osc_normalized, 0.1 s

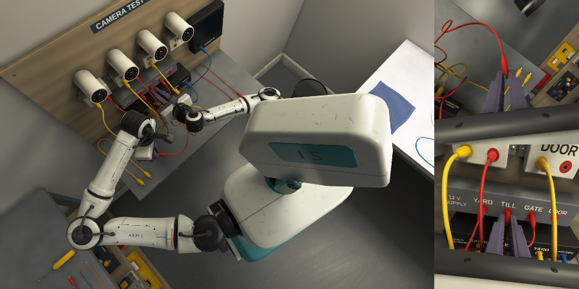R 629 154 185, 92 22 -34, 23 -97 0, 10. L 381 272 198, 0 1 -100, -85 53 0, 10. Base. Camera 54 242 1038, 27 -21 -94, -51 -86 4

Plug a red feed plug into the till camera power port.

[0.018, 0.001, 0.000, 0.000, 0.000, 0.000, 1.00, 0.000, 0.000, 0.000, 0.000, 0.000, 0.000, 1.00, 0.000, 0.000, 0.000]
